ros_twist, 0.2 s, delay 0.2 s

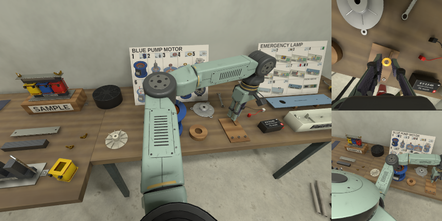R 758 -194 62, 0 0 -100, 62 -79 0, 24. Base. Camera 237 18 514, 71 16 -68, 22 -98 0

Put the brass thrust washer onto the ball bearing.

twist: {linear: {x: -0.070, y: 0.206, z: 0.155}, angular: {x: -0.02, y: 0.01, z: 0.36}}
gripper: {position: 0.014}
cmd_vel: {linear: {x: 0.000, y: 0.000}, angular: {z: 0.00}}
